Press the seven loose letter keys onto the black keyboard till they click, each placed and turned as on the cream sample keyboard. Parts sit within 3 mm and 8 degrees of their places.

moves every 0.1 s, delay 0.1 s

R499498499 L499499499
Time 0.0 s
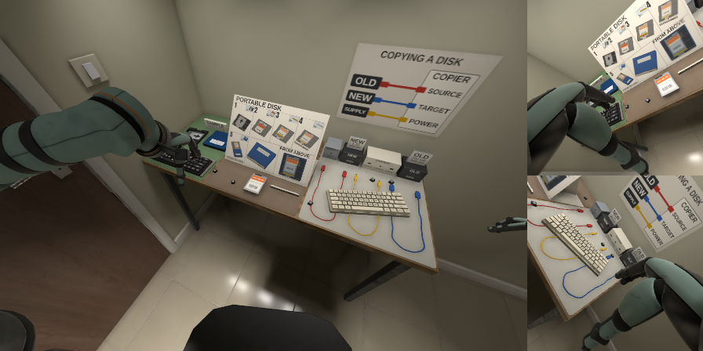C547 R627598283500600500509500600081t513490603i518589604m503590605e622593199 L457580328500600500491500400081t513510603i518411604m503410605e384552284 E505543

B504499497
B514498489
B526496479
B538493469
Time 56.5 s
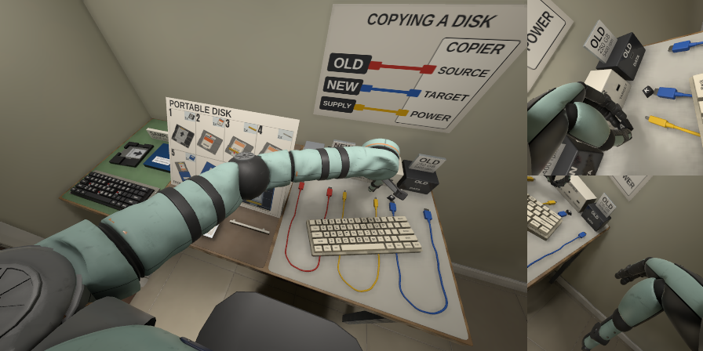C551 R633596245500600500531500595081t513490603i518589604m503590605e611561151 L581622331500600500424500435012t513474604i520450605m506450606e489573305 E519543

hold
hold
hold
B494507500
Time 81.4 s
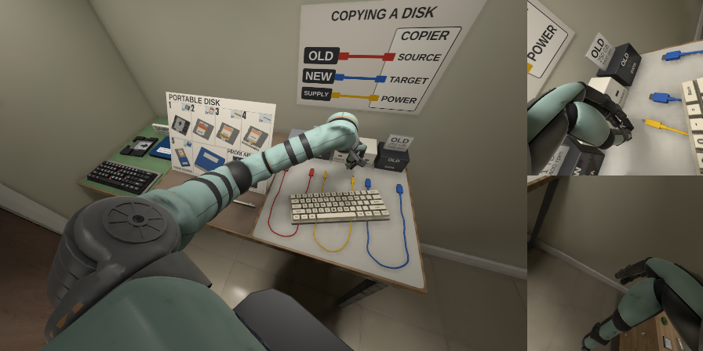C549 R631596197500600500563500578081t513490603i518589604m503590605e577562117 L561618354501600501421501438012t513474605i520449606m506450606e471594326 E539543

L442485493499494501500
L440484493499494501500
L439485494499493501500
L439485494499493501500
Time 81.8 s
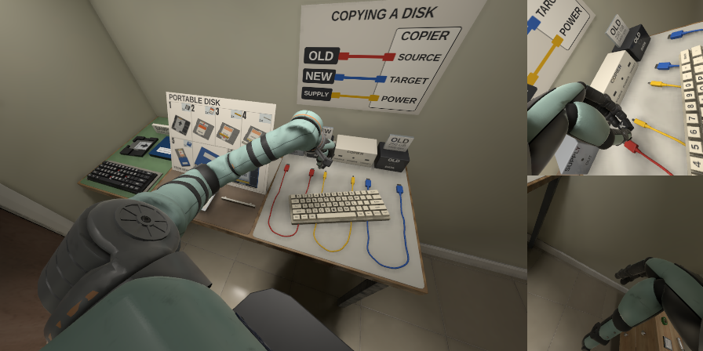C549 R632596197500600500563500578081t513490603i518589604m503590605e578562117 L536612351501600501427501431011t513474605i520449606m506450606e449596327 E539543

L439484493499493501500t501494498i500503499m499504498
L441485493499494501500
L444486494499494501500
L450487495499494501500e455482483
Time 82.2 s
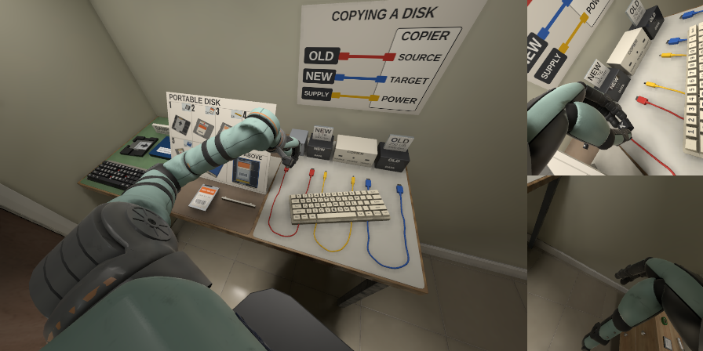C549 R632596197500600500563500578081t513490603i518589604m503590605e578562117 L510606348501600501435501424011t513474605i520449606m505450605e425589323 E539543

L455488495499495501500e462486480
L459490495499496501500
L462490495500496501500
L462490496500496501500
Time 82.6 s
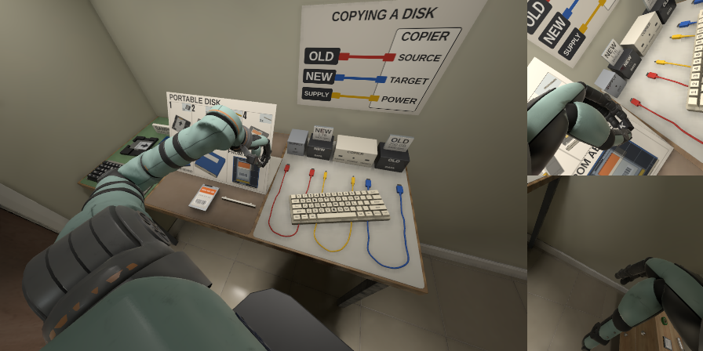C549 R632596197500600500563500578081t513490603i518589604m503590605e578562118 L489601346501600500441501420011t513474605i520450605m505450605e407583314 E539543

L462490496500496501500e475498473
L461489496500495501500e479502472
L460489495499495501500e480503470
L458489495499495501500
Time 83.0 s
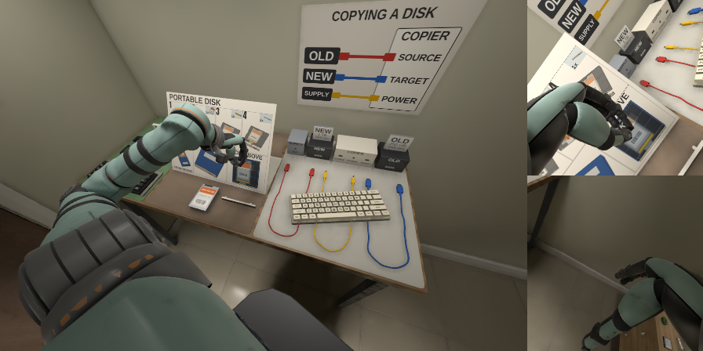C549 R632596197500600500563500578081t513490603i518589604m503590605e578562117 L471596344501600501447501415011t513474605i520449605m505450605e394583298 E539543

L456488495500495500500
L452487495500495500500
L448487495500494501500e488503464
L444486494500493501500t499494499e490503463
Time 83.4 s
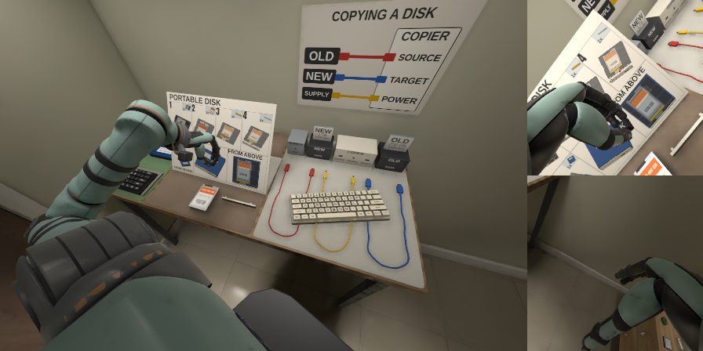C549 R632596197500600500563500578081t513490603i518589604m503590605e578562118 L454592342501600500452501412011t513474605i520449605m505450605e388584286 E539543

L442485494499493501500e491500465
L444486494499494501500e493498470
L449487494500494501500
L458489495500495501500
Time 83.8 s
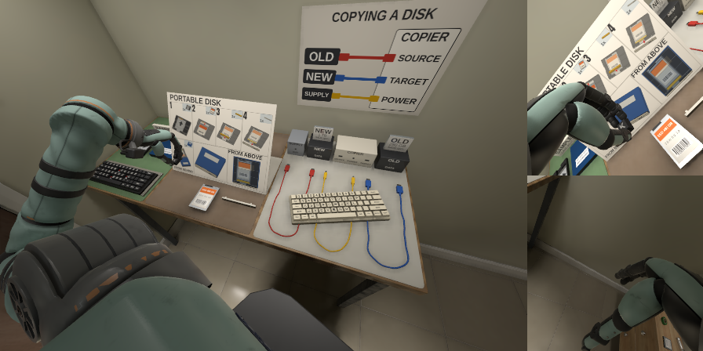C549 R632596197500600500563500578081t513490603i518589604m503590605e579562118 L429586340501600500461500408011t512474605i520450605m505450605e385586271 E539543

L468491497500496501500
L478494498
L487496499500498500500
L494498500
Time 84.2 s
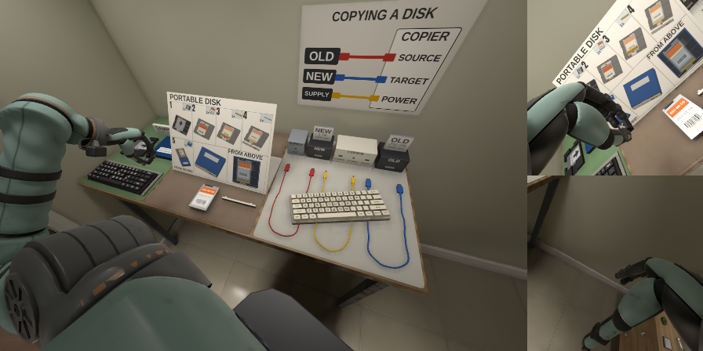C549 R632596197500600500563500578081t513490603i518589604m503590605e579562118 L415582338500600501466501406011t512474605i520450605m505450605e383584264 E539543

L498498500
hold
L500499500
hold
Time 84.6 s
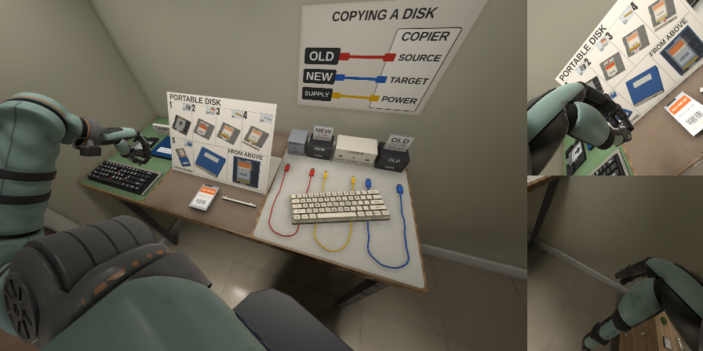C549 R632596197500600500563500578081t513490603i518589604m503590605e578562118 L413582338500600501467501406011t512474605i520450605m505450605e383583264 E539543

Lt501493498i500502500
hold
L501499501
hold
hold
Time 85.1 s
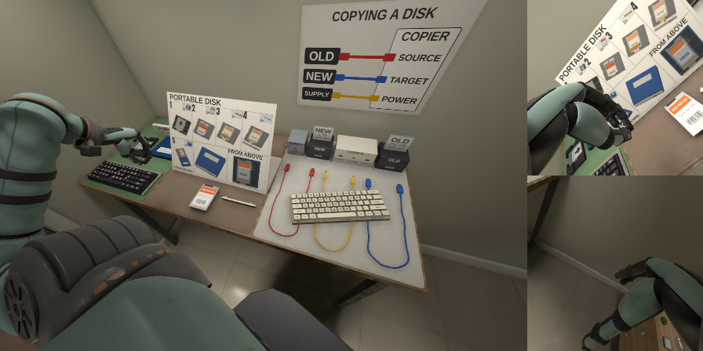C549 R632596197500600500563500578081t513490603i518589604m503590605e578562118 L413582338500600501467501406011t512474605i521449606m505450605e383584264 E539543

hold
B499502500
B498511500
B496522500
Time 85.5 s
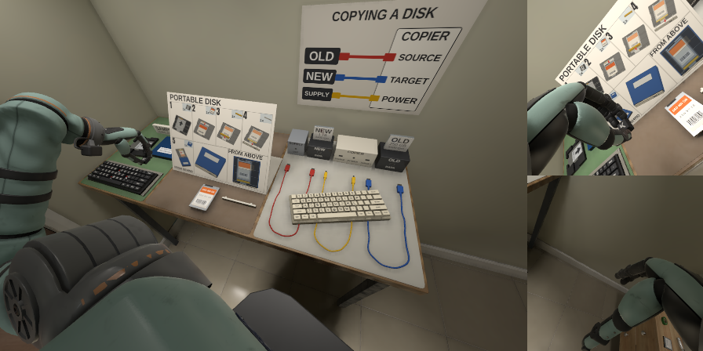C549 R632597197500600500563500578081t513490603i518589604m503590605e578562118 L413582338500600501467501406011t512474605i521449606m505450605e383584264 E539543

B493533500
B490543500
B488551500
B488557499
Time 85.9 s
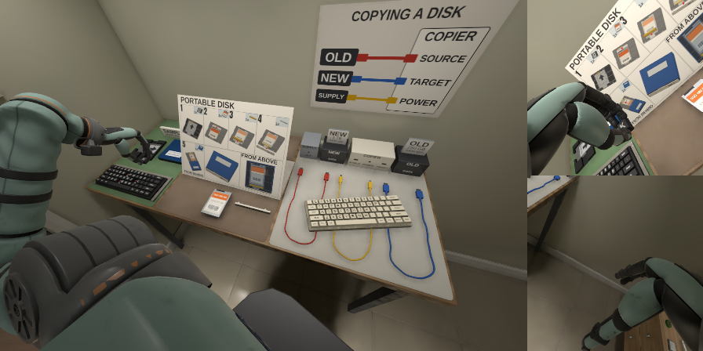C549 R631596198500600500563500578081t513490603i518589604m503590605e580562117 L412582339500600501467501406011t512474605i521449606m505450605e385584263 E539543

B487561499
L501499500 B486562500
B487560500
B488557500
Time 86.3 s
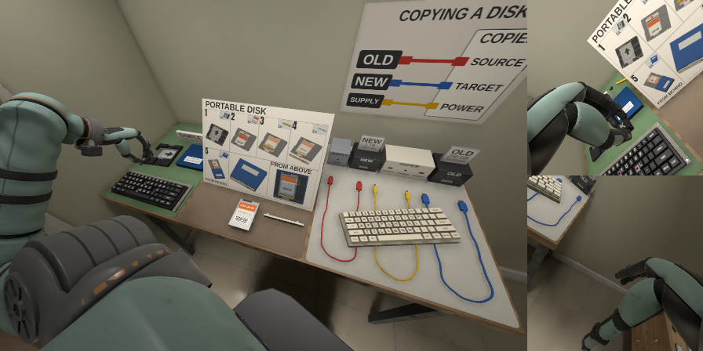C549 R632596197500600500563500578081t513490603i518589604m503590605e582562116 L413582338500600501467501406011t512474605i521449606m505450605e386584262 E539543

B489553500
B490545500
B492535500
B495525500
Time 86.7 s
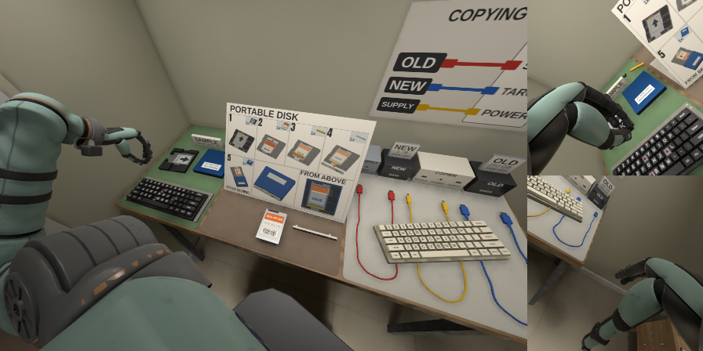C549 R633595197501600500563500578081t513490603i518589604m503590605e580562117 L414583338501600500467501406011t512474605i521449606m505450605e385583263 E539543

B497513500
hold
hold
hold
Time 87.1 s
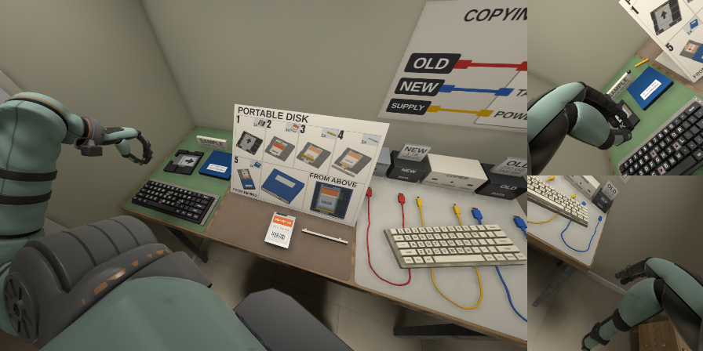C549 R632596197500600500563500578081t513490603i518589604m503590605e579562117 L414582338500600501467501406011t512474605i521449606m505450605e384583263 E539543

Li499503499
hold
hold
hold
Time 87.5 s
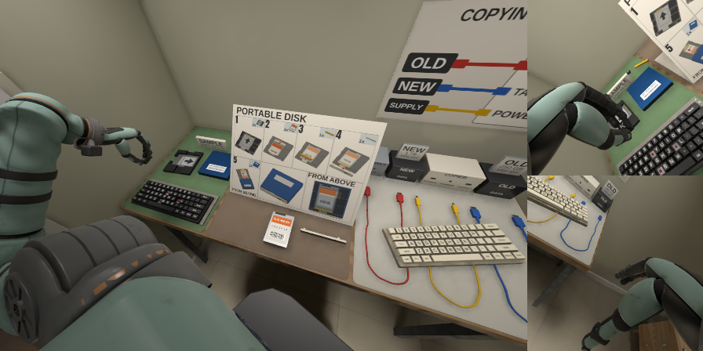C549 R632596197500600500563500578081t513490603i518589604m503590605e579562118 L413582338500600501467501406011t512474605i520450606m505450605e383584264 E539543

hold
L501504499
L501511500
L500519500
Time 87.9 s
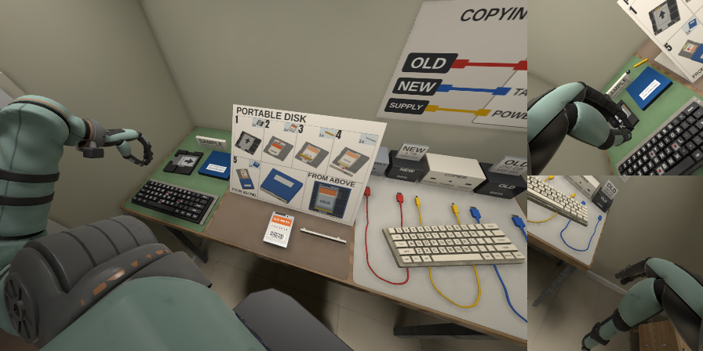C549 R632596197500600500563500578081t513490603i518589604m503590605e578562118 L413584338500600501467501406011t512474605i520450606m505450605e383584264 E539543

L500525500
L500533500e519531493
L501538500e526537493
L501541500e529537492
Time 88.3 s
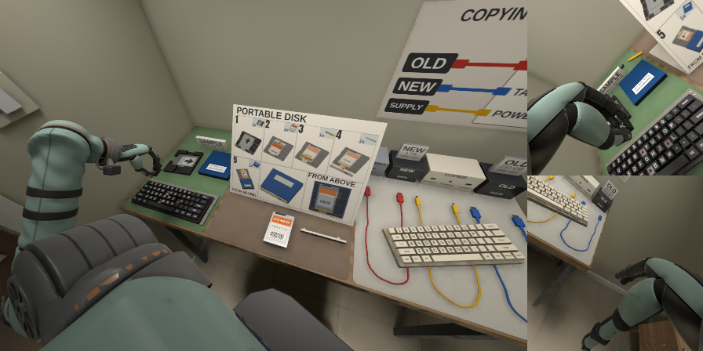C549 R632596197500600500563500578081t513490603i518589604m503590605e579562118 L413597338501600501467501406011t512474605i520450606m505450605e390595261 E539543

L501542499e531534491
L501540499e532530491
L500536500499501501500e530524493
L500530500e525518495
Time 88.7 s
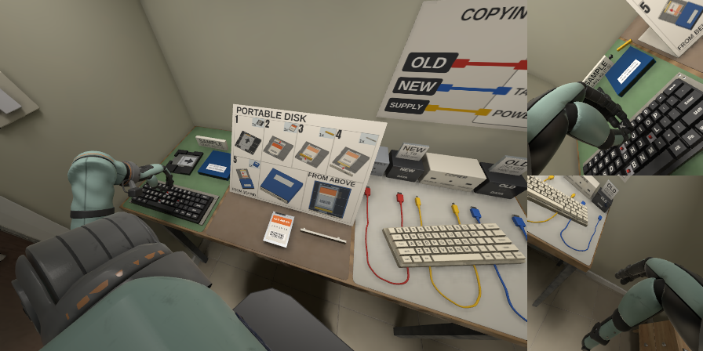C549 R632596197500600500563500578081t513490603i518589604m503590605e578562118 L414618338500600500466500406011t512474605i520450606m505450605e407613256 E539543

L501523500e520514495
L500516500
L500509500
L500503500
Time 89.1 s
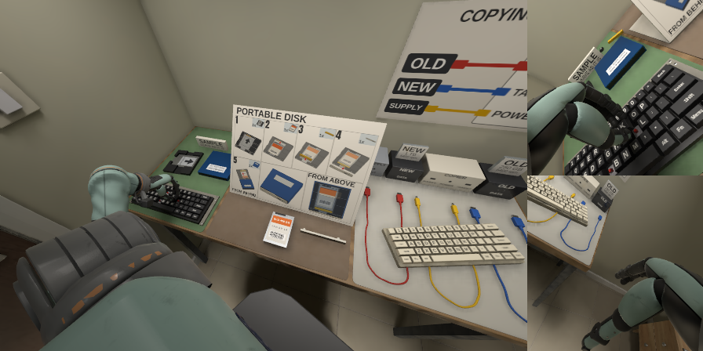C549 R632596197500600500563500578081t513490603i518589604m503590605e578562118 L414626338500600500466500406011t512474605i520450606m505450605e413617255 E539543

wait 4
L499499500
hold
L499499500
hold
hold
L500500501
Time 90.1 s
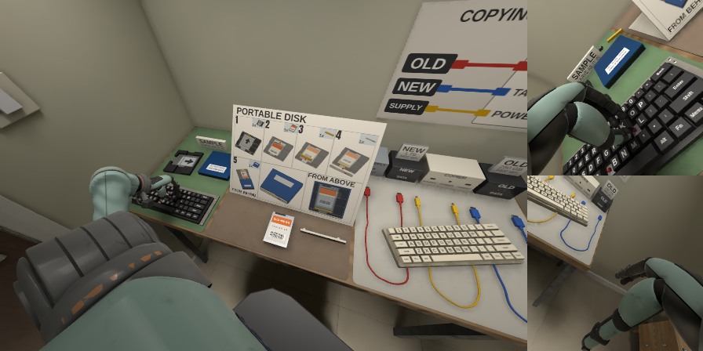C549 R632596197500600500563500578081t513490603i518589604m503590605e578562118 L414626338500600500466500406011t512474605i520450606m505450605e413617255 E539543

L500501501
L500503501
L500505501
L500505500
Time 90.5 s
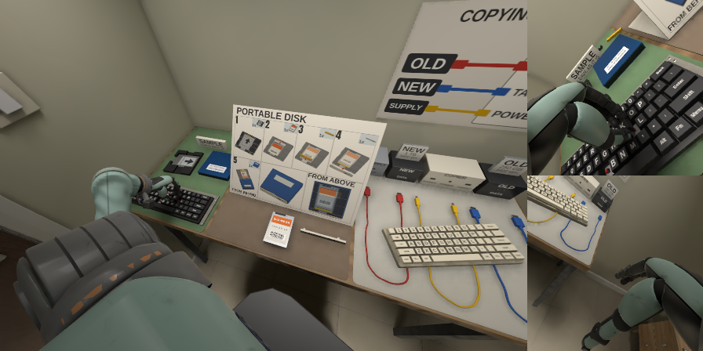C549 R632596197500600500563500578081t513490603i518589604m503590605e578562118 L414628338500600500466500406011t512474605i520450606m505450605e414618255 E539543

L500504500
L500503500
L499501500500501500500t500495498m500502499
Lt500498500i500501500m500501500
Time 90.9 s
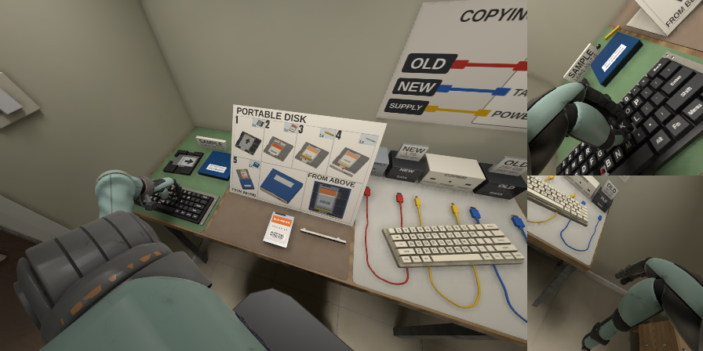C549 R632596197500600500563500578081t513490603i518589604m503590605e578562118 L414630338500600500465500406011t512474605i520450606m505450605e415619254 E539543

Lt500501500i500499500m500499500
Lt500501500i500498500m500499500
Lt500502500i500498500m500498500
Li500498500m500498500
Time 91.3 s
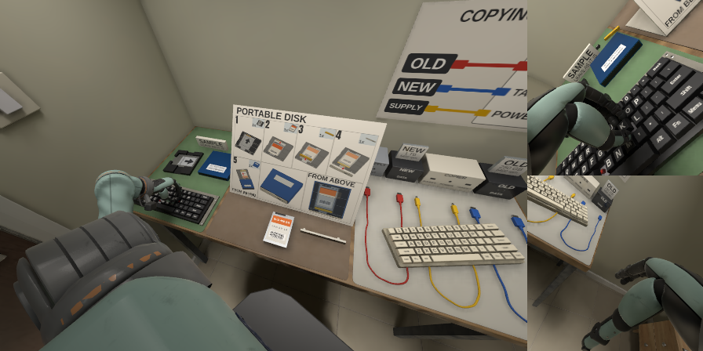C549 R632596197500600500563500578081t513490603i518589604m503590605e578562118 L414630338500600500465500406015t512476605i520448606m505449605e415619254 E539543

hold
Lt501500500i500498500m500498500
Lt501499500
Li500500499
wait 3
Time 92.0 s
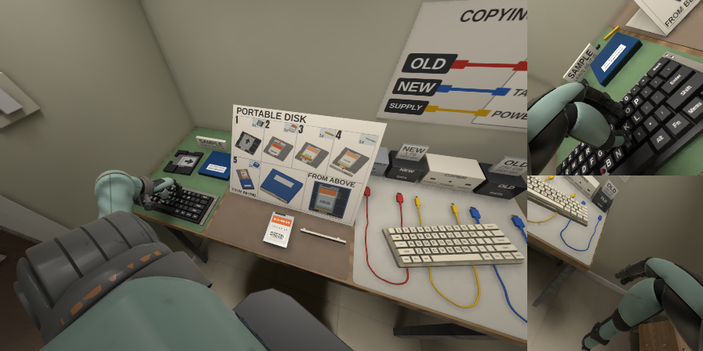C549 R632596197500600500563500578081t513490603i518589604m503590605e578562118 L414630338500600500465500406017t513476605i520446605m505446606e415619254 E539543

L499498500t500496500i500502501m500503500
Lt500494500i500504501m500506500
Lt500494500i500505500
Lt500494500i500507500m500506500
Lt500494500i500507500m500506500
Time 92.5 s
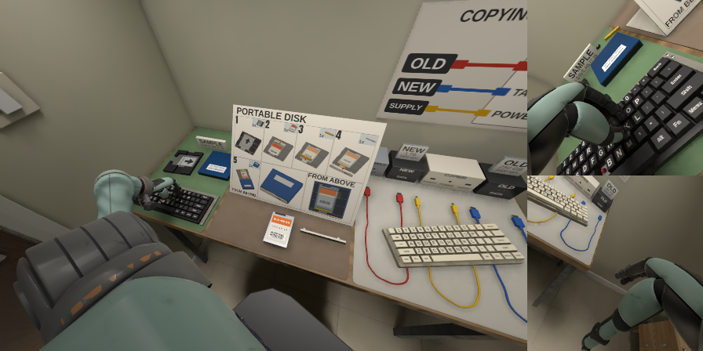C549 R632596197500600500563500578081t513490603i518589604m503590605e578562118 L414630338500600500465500406006t513470605i520451606m505451606e415618254 E539543

Lt500494500i500507500m500506500
Lt500496499i499504499m500502499
L499500500t500491497i498506498m500504498
L499502500m500504498
